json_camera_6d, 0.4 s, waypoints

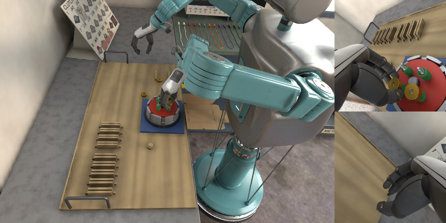R -113 -281 1070, -8 69 72, -100 -2 -9, 26, tips 15 26 125, 24 68 125, 6 67 125. L 6 -33 857, -9 70 71, 59 -54 60, 19, tips 14 -28 125, 24 -62 126, 6 -62 126. Base. Camera 1552, 8 -69 -72
{"right": {"position": [-0.113, -0.281, 1.070], "rotation": [0.046, 0.721, -0.692, -0.996, -0.020, -0.087], "gripper": 0.026, "thumb": [0.015, 0.026, 0.125], "index": [0.024, 0.068, 0.125], "middle": [0.006, 0.067, 0.125]}, "left": {"position": [0.006, -0.033, 0.857], "rotation": [-0.802, -0.471, 0.366, 0.590, -0.536, 0.604], "gripper": 0.019, "thumb": [0.014, -0.028, 0.125], "index": [0.024, -0.062, 0.126], "middle": [0.006, -0.062, 0.126]}, "base": [0.000, 0.000, 0.000]}

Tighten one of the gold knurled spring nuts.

{"right": {"position": [-0.113, -0.281, 1.070], "rotation": [0.047, 0.721, -0.692, -0.996, -0.019, -0.088], "gripper": 0.026, "thumb": [0.014, 0.027, 0.125], "index": [0.024, 0.068, 0.125], "middle": [0.006, 0.068, 0.125]}, "left": {"position": [0.006, -0.032, 0.857], "rotation": [-0.375, -0.681, 0.629, 0.923, -0.211, 0.322], "gripper": 0.003, "thumb": [0.016, -0.038, 0.121], "index": [0.023, -0.055, 0.124], "middle": [0.006, -0.058, 0.123]}, "base": [0.000, 0.000, 0.000]}
